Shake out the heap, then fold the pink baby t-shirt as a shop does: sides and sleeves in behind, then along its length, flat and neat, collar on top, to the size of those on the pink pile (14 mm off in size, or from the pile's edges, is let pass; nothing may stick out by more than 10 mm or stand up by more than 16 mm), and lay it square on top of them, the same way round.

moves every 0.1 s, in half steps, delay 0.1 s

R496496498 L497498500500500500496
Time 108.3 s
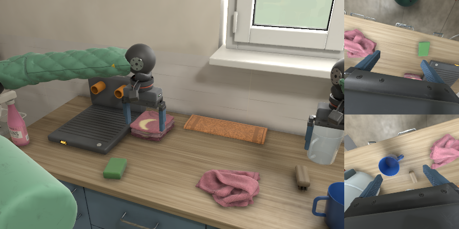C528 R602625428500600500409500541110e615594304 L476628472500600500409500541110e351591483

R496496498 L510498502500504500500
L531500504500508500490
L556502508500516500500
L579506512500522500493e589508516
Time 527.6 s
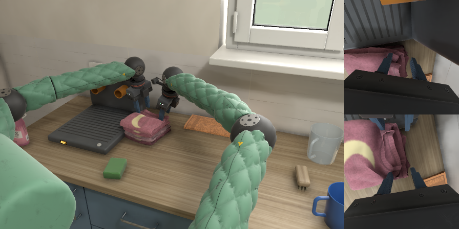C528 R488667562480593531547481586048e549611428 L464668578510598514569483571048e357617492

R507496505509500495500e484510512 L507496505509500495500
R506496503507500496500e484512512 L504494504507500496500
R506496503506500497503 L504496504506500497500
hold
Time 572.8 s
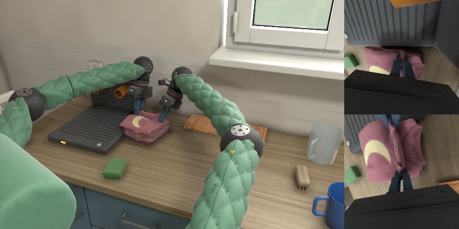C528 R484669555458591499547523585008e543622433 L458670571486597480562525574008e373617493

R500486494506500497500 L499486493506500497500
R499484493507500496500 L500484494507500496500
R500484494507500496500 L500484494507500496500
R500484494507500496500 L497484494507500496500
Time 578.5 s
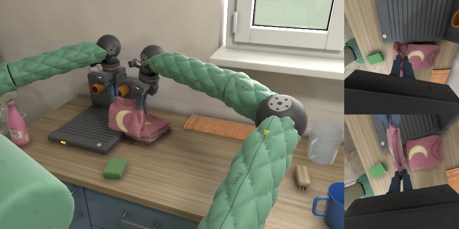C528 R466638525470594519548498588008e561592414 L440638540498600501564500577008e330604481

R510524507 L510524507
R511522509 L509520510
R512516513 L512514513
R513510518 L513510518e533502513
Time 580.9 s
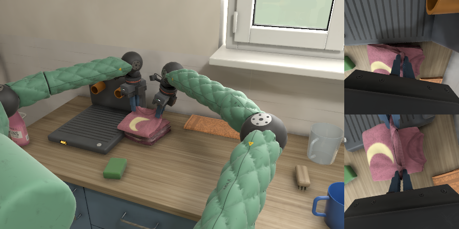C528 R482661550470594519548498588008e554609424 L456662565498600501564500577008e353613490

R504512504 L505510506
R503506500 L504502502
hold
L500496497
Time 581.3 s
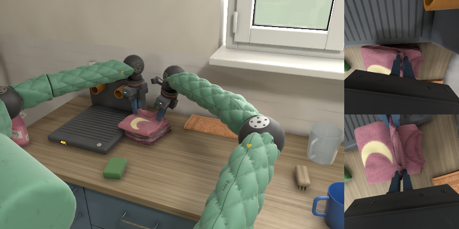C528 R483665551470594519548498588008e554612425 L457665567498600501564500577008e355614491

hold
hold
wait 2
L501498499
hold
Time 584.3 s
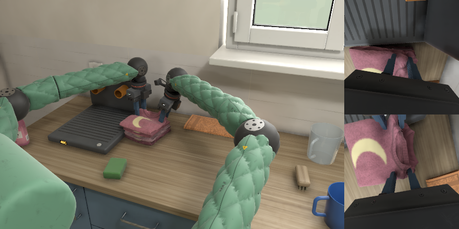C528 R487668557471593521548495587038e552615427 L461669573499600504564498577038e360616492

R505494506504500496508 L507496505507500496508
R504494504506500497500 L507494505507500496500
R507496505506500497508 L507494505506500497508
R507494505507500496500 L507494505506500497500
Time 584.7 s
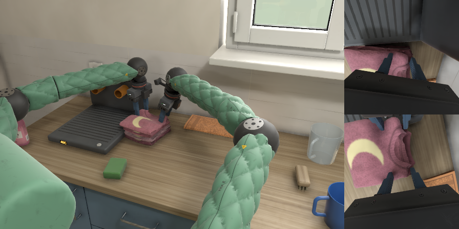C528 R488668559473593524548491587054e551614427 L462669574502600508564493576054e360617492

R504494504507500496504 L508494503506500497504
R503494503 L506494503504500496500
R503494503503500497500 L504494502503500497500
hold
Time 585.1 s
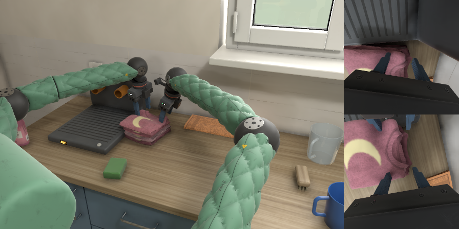C528 R488668560475593528548487587058e551613427 L463668576505599511564489576059e360617492

hold
hold
R502488496 L502488496
R500480494501500501497 L502480496501500499497
R500472494 L499472496500500500500e523492501
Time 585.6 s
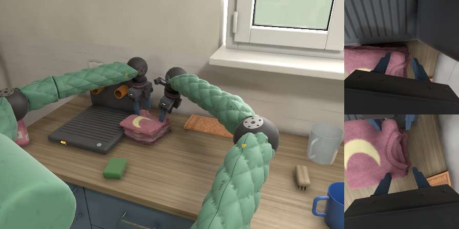C528 R489667561476593528548486587058e551613427 L464668576505599511564489576059e360617492

R500472494501500499496 L495468494499498501495e523492501
R500474497500502497500 L491468490497496500500
R499478499500502497500 L482472487494496500500
R496484501502502496500 L475476485494496500500
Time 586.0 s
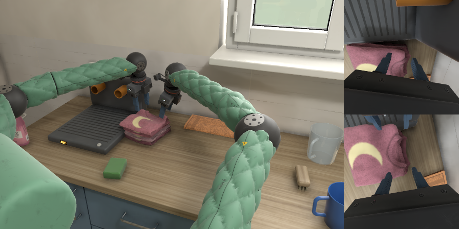C528 R489662560477593529548485586054e551610426 L462662575505599510563489577054e359613491

R496484501502502496497 L472476482494496500497
R496486501502502496500 L470478479494496500500
R497488500 L468482477496496501500
R496492501503502497500 L468488478496496501500
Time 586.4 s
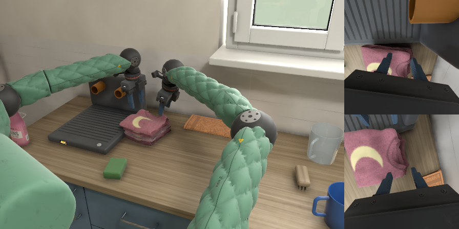C528 R488660561480593530549483586051e549608427 L457658572505600506560492579051e353612490

R496494504503502494497 L470494476494496500500
R491498508502502493500 L470496476494494500500
R487498512500502494500 L469496472496494501497
R484500515500504494500 L467496470497496503500
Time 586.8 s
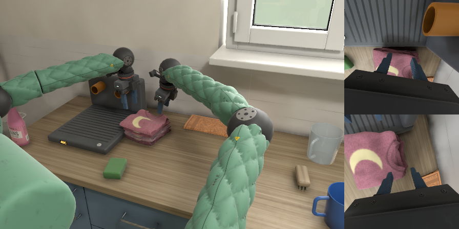C528 R486659563483593531549480585048e546606428 L450657568504600503558495582051e346612488

R482500516500504494500 L469496469496496501500
R484502518502504493500 L470496470496496501500
R482504519502502493497 L474496475496496501500
R484504518502502493500 L478498479496496501500
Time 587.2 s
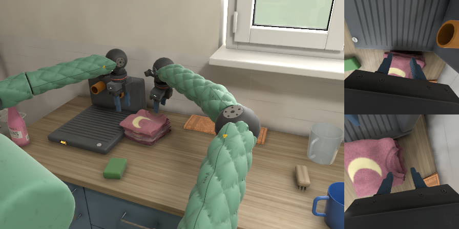C528 R482660567488594532550478584048e538607431 L443657562503600501555498584048e339612486

R484504515500504494500 L484498482496496501500
R484510512500504494500 L491498487499498501497
R487518509499502496500 L493498493
R491518505499500496500 L496500496
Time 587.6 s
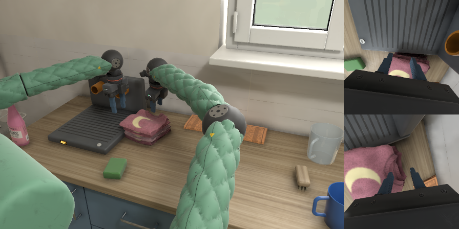C528 R479662571493595532551476582045e531608435 L439657559503600499553500585048e335613485

R494514503
R497506500
hold
hold
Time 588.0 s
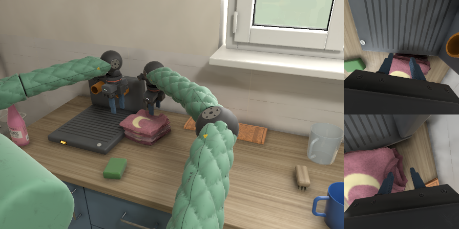C528 R477666573495595531551476583045e527610436 L439658559503600499553500585045e334613485

R502498496
R502502496
R500506497
R501506499
R503508497
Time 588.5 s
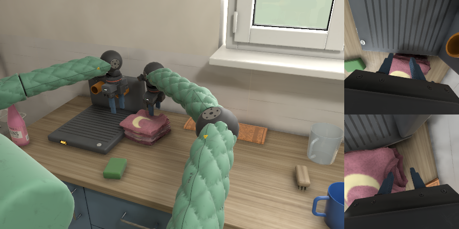C528 R477667573495595531551476583045e527610436 L438658559503600499553500585045e334613485

R502508496
R502506496
R500502497
hold
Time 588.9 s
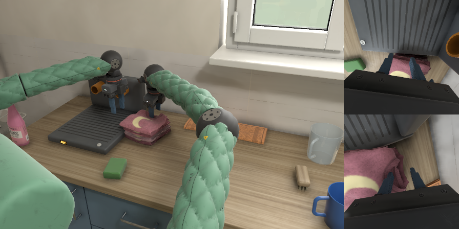C528 R477669573495595531551476583045e527612436 L439658559503600499553500585045e334613485

hold
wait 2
R501498499
R504498502
R506498503
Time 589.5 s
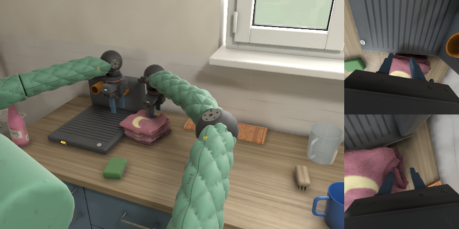C528 R477669573495595531551476583045e527612437 L439658559503600499553500585045e334613485

R506498503
R504496502
R506496503
R506498503
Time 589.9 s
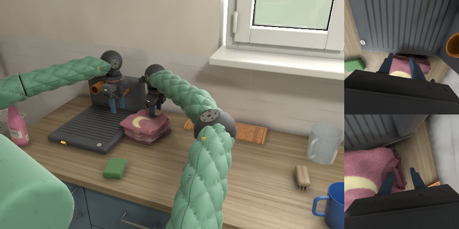C528 R478669574495595531551476583045e526613437 L439658559503600499553500585045e334613485

R506498503
R506496500
R506498500
hold
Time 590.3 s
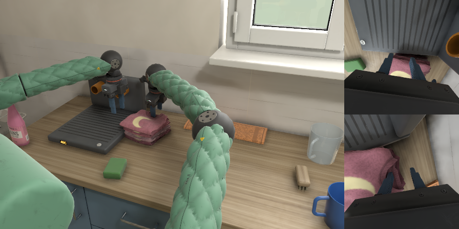C528 R479669576495595531551476583045e525613438 L439658559503600499553500585045e334613485

hold
R501496499
hold
hold
R502498496
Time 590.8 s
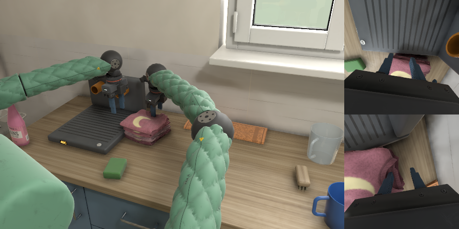C528 R479669576495595531551476583045e524614438 L439658559503600499553500585045e334613485

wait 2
R503498497
R503498500
hold
R503498500
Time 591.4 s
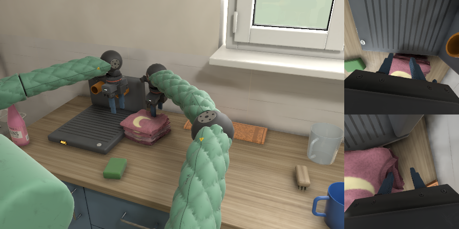C528 R479669576495595531551476583045e524614438 L438658559503600499553500585045e334613485

hold
R503498500
hold
hold
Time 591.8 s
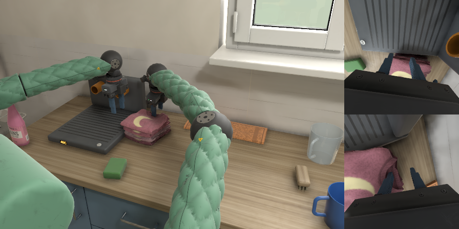C528 R480669577495595531551476583045e524614438 L439658559503600499553500585045e334613485

hold
hold
R502490496
R502484496
R502476496
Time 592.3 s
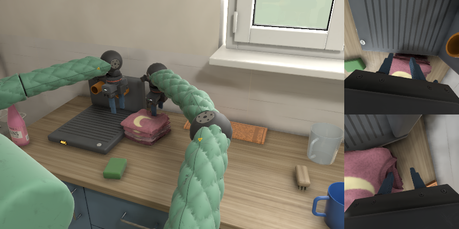C528 R480669577495595531551476583045e523614438 L439658559503600499553500585045e334613485

R503468494499500501500
R505466490498500504500
R508468485500500506500
R511472479500500506500
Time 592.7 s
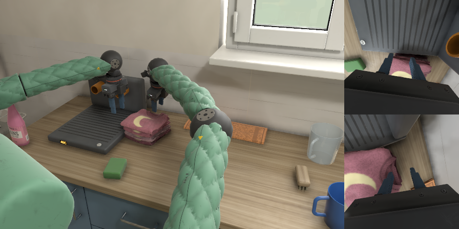C528 R480663576493595530551477583045e524612438 L438658559503600499553500585045e334613485

R512474478500500506500
R509480478497498506500
R511482476497498506500e497508503
R508482473498498507500
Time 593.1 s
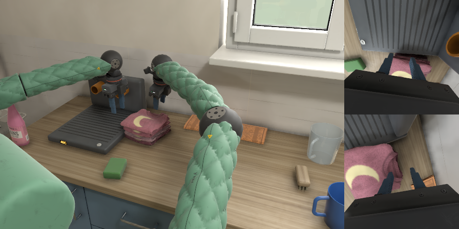C528 R482659572489595529551480584045e529609435 L439658559503600499553500585045e334613485

R508482471500498506503
R511486468497498506500
R508488468497498506500
R507492472498498504500
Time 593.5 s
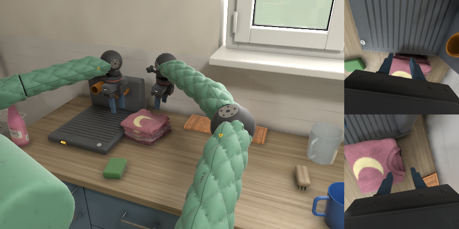C528 R484656567485595528551484584048e537606432 L439658559503600499553500585045e334613485

R504494478498498504500
R503496486
hold
hold
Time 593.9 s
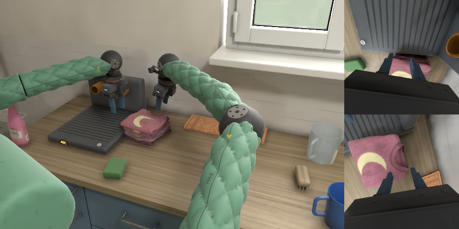C528 R485656563482595527550486585048e542606430 L438658559503600499553500585045e334613485

hold
R501496486
R500496473497502503500 L503496497
R500496459496502504500 L504496499
R499498449493502504497 L506496500
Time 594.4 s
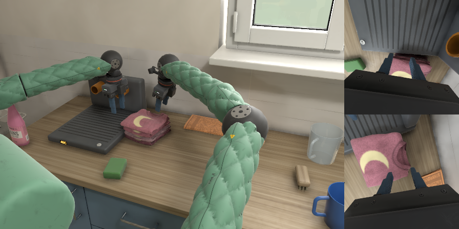C528 R485656560482595525551487585048e544605428 L439658559503600499553500585045e334613485

R498498445493502504497 L504496502
R496498446493502504500 L504496502
R497498443493500504500 L504496502
R497500443493500504500 L506496503
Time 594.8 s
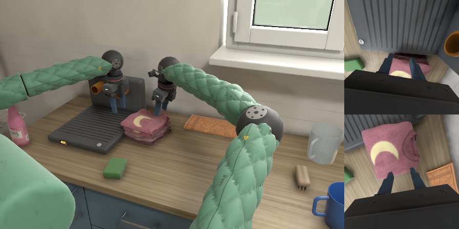C528 R484656549479596521553493585045e552604424 L440658560503600499553500585045e335613486

R497502446493500504500 L506498503
R496504449491500502500 L506500503
R496504455e507506499 L506500503
R497500465496500501500 L504498502
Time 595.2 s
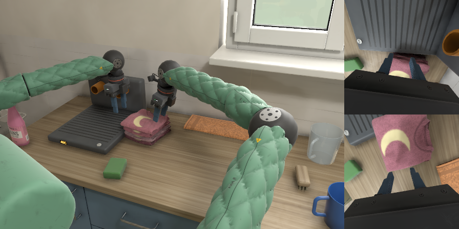C528 R483658539478596516553498585045e559603419 L440658561503600499553500585045e337613486

R499498482
R500498492
hold
hold
R506506497496500496500 L503504500
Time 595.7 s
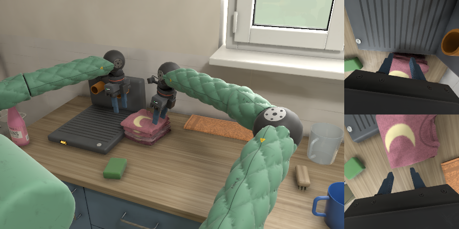C528 R483658535477596515553499585045e561602418 L441659561503600499553500585045e337613486

R509516498492500488500 L504512502
R511528498488500481500 L504526502e519516509
R511536498487500477500 L504534502e519516509
R507542499491500484500 L503538500
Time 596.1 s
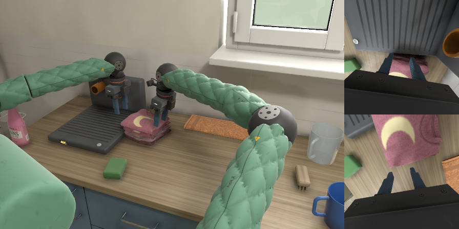C528 R484662536485598510553500585045e557601420 L441662562503600499553500585045e338614487

R501540499 L506540497
R501530499 L506530495
R499518499 L509518492
R496506498
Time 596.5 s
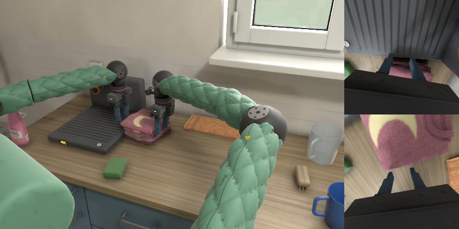C528 R485671536491599505553500585045e554603423 L442671562503600498553500585045e338617487

hold
hold
hold
R499498499 L504498496
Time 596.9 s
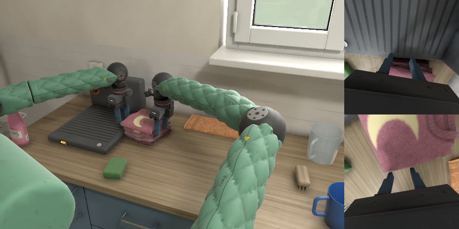C528 R484672536492599505553500585045e553604423 L443671562503600499553500585045e338618487

R496498501 L506498495
R491498502 L507498493
R490496504 L509496492
R490496504 L510496491
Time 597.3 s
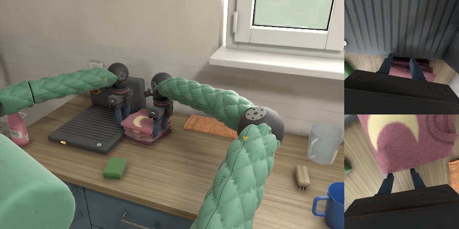C528 R483672537491599505553500585045e552604424 L443672562503600499553500585045e339618488

R490496504 L513496491
R493496501 L510496491
R494496500 L507496493
hold
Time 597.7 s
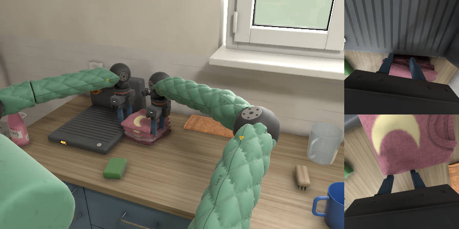C528 R481672538491599505553500585045e550605425 L446672560503600499553500585045e340618488

hold
hold
hold
L503496494
L507496493
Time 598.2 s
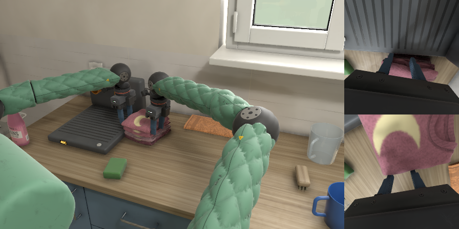C528 R481672538491599505553500585045e550605425 L446672560503600499553500585045e340618488

hold
hold
hold
R505496493 L494496500
R512496489 L487494504
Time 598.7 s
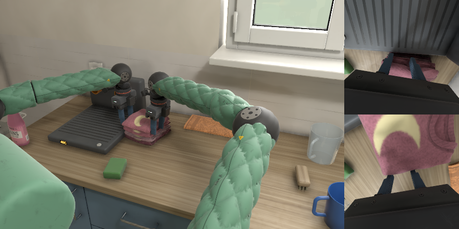C528 R481672538491599505553500585045e550605425 L447672560503600499553500585045e340618488

R518492487 L480492508
R518486484 L478486509
R515476486 L483478505
R506470489 L492468500
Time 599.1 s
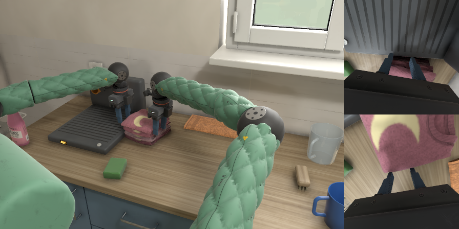C528 R484671536492599506553500585045e553604423 L443671562503600499553500585045e338618487

R502464493 L496462496
R502462496e481496509 L497460494
R500462497 L499460496
R497464497 L499462496
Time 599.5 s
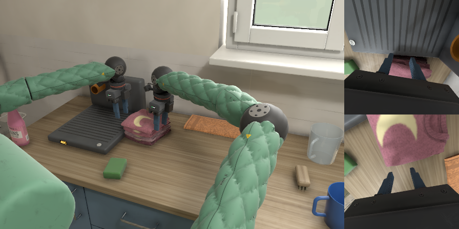C528 R484664535491599506553500585045e553600422 L441664562503600499553500585045e337615487

R499470499 L499470496
R499478499 L500478497
R500488497 L500486497
hold
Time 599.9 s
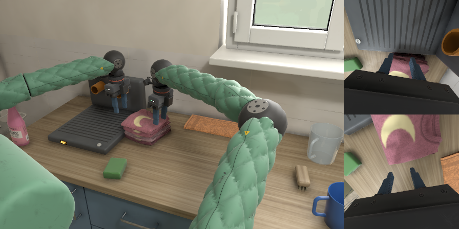C528 R484659535491599505553500585045e552598421 L441658562503600499553500585045e338613486

hold
hold
R498484491500500500508 L496486490500500500509
R492472483500500500524 L492472480500500500525e506490500
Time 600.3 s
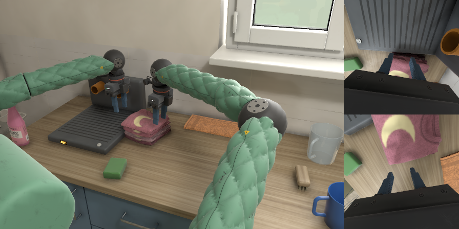C528 R484658535491599505553500585045e552598421 L441658561503600499553500585045e338613486

R487458474 L487456471
R483448467500500500522 L482446465500500500538
R480444467 L475446464
R480448467500500500515 L472448463500500500515
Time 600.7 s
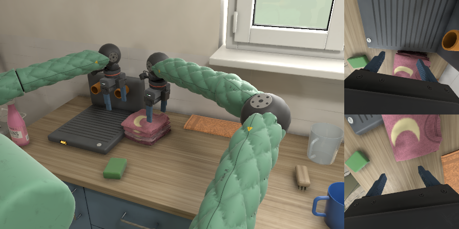C528 R481649530492600505553500585086e553593419 L437649556503600499553500585086e333609484

R480450467 L472450463
R481452468500500500509e489482497 L469450463500500500509
R480452467 L466452460
R479454465 L463452460
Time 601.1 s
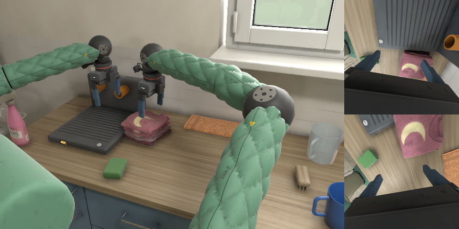C528 R476640524492600506553499585110e553587416 L431639548503600499553499585110e326607480

R480458467 L462458462
R481462471 L462462462
R485470475 L469468466
R488478481 L477478475
